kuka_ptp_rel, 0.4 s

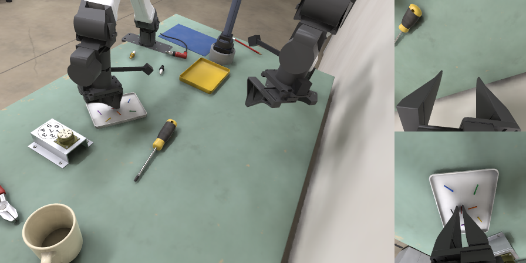R joints 10 39 75 64 92 45, 459 -204 16, 3 -3 -100, 57 82 -1, 9. L joints 12 28 59 87 89 52, 428 182 166, 10 -4 -99, -64 76 -10, 75. Camera 974 135 555, -69 -12 -71, -32 94 15

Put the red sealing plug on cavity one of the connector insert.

R: PTP_REL {A1 5.39, A2 1.76, A3 -4.21, A4 0.99, A5 5.80, A6 -30.84}
